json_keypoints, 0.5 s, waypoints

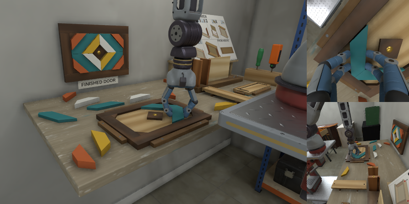R 587 41 23, 1 0 -100, 68 73 1, 33, tips 19 -23 147, 18 26 146, -18 25 147, -18 -25 146. Camera 158 526 287, 71 -62 -34, -64 -76 4
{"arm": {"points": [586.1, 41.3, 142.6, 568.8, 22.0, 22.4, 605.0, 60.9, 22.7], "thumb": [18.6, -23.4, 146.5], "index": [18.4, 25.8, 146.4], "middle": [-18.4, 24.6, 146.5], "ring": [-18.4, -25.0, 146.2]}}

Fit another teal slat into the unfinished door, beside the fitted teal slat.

{"arm": {"points": [585.7, 40.8, 140.6, 564.0, 17.0, 20.3, 609.3, 65.6, 20.9], "thumb": [18.6, -29.2, 146.5], "index": [18.4, 30.4, 146.4], "middle": [-18.4, 29.0, 146.6], "ring": [-18.4, -29.7, 146.2]}}
